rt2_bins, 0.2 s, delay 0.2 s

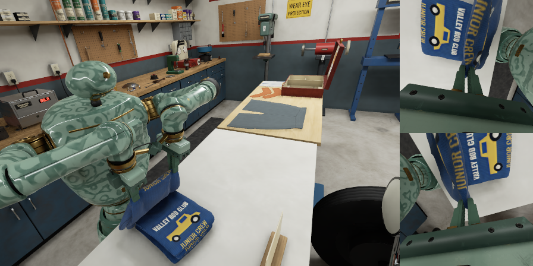R 442 -97 218, -12 5 -99, 99 2 -12, 8. L 436 64 216, -12 -6 -99, -99 -1 12, 8. Base. Camera 907 -278 631, -62 64 -45, 75 66 -8

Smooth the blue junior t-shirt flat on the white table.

0 135 129 122 130 133 128 236 135 129 122 127 132 130 237 128 128 128
